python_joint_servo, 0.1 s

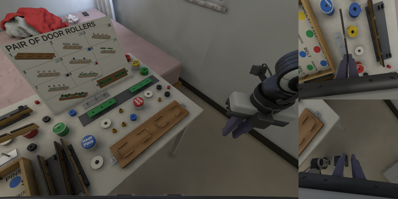R joints 95 70 -99 133 -92 86 -102, 329 -269 94, 0 -1 -100, -26 -97 1, 21. L joints 106 106 -106 113 -95 91 -52, 289 526 92, 1 1 -100, 86 50 2, 4. Torso joints 305. Base. Head 0 52. Camera 145 0 507, 62 0 -79, 0 -100 0
right.servo_j([1.656, 1.216, -1.730, 2.320, -1.607, 1.497, -1.777])
right.gripper.move(0.021)
left.servo_j([1.856, 1.852, -1.854, 1.978, -1.660, 1.585, -0.908])
left.gripper.move(0.004)
torso.move(0.305)
base.move(0.000, 0.000, 0.000)
head.move(0.001, 0.907)

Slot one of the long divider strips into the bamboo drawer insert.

left.servo_j([1.824, 1.958, -1.828, 2.173, -1.657, 1.603, -0.863])
left.gripper.move(0.000)
